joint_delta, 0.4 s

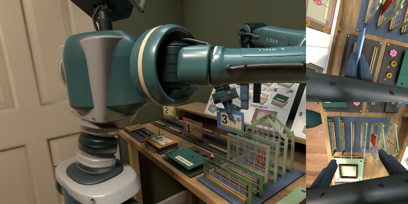R joints 80 71 -63 126 -82 106 -35, 347 -290 259, -1 0 -100, 100 1 -1, 94. L joints 81 -9 -85 46 -87 74 -51, 527 -149 144, -4 -35 -94, -97 24 -5, 5. Torso joints 405. Base. Camera -300 -516 409, 68 71 -20, 71 -70 -7

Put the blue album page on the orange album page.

R500499500502498499502500 L555553536570542570568495 B500500500
